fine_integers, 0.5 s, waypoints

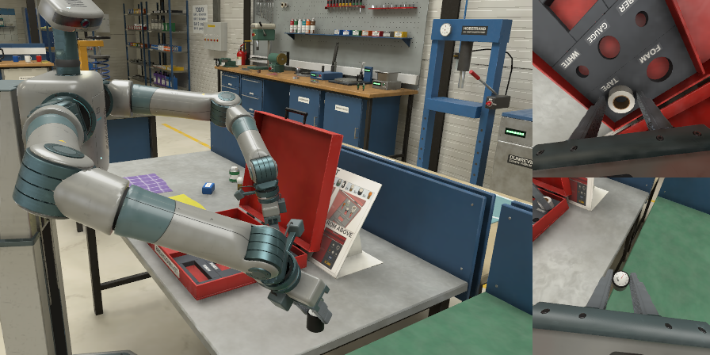R 616 -607 973, 50 42 -75, 65 -76 0, 35. L 635 -122 865, 20 -2 -98, 12 99 0, 65. Base. Camera 377 -1386 1513, 16 94 -31, 99 -16 2
61598,-60739,97256,-25682,-9423,-9612,3497,63465,-12231,86515,1773,29352,-188,6456,0,0,0

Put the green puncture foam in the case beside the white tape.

61583,-60736,97294,-25682,-9424,-9617,3107,61444,-8866,96140,1144,29669,-71,6956,5,-2,-1
